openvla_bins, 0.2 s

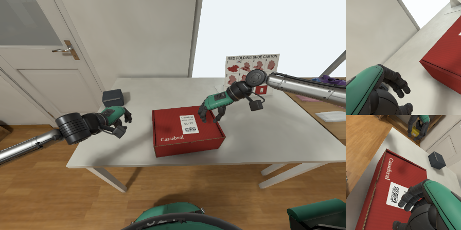R 160 21 507, 4 69 73, -99 -9 14, 26, tips 15 26 125, 21 67 125, 4 67 125, -13 68 121, -27 70 110. L -202 39 508, 4 48 88, -19 87 -46, 16, tips 15 -31 124, 24 -62 125, 6 -62 125, -10 -40 66, -22 -39 60. Base. Head -9 43. Camera 1352, 1 -69 -73

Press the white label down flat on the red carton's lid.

165 121 123 128 128 128 70 128 128 128 128 128 128 128 128 128 128 128 128 128 128 128 128 128 128 128 128 128 43 128 128 128 128 128 128 128 128 128 128 128 128 128 128 128 128 128 128 128 128
